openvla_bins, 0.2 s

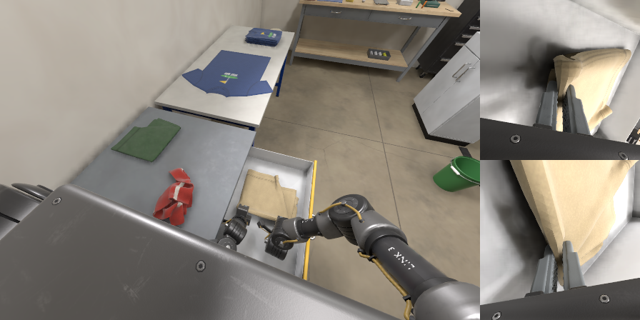R 200 294 830, 30 -13 94, 22 -95 -21, 8. L 24 248 866, 21 -15 97, 22 -96 -20, 8. Base. Head 20 54. Camera 1531, 0 -58 -81

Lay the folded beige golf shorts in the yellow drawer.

128 128 126 128 128 128 61 128 129 127 129 128 128 61 128 128 128 128 128
